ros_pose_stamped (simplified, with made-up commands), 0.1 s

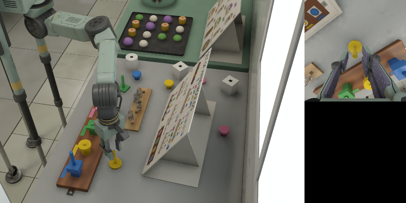R 668 -493 86, 0 0 -100, -58 -82 0, 32. Base. Camera 992 -1255 1081, -17 70 -69, 98 21 -2
pose: {position: {x: 0.6677, y: -0.4932, z: 0.0856}, orientation: {x: 0.953, y: -0.302, z: 0.001, w: 0.001}}
gripper: {position: 0.0320}
base: {forward: 0.0000, left: 0.0000, turn_left: 0.000}

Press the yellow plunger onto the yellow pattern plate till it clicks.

pose: {position: {x: 0.6677, y: -0.4917, z: 0.0676}, orientation: {x: 0.953, y: -0.302, z: 0.002, w: 0.001}}
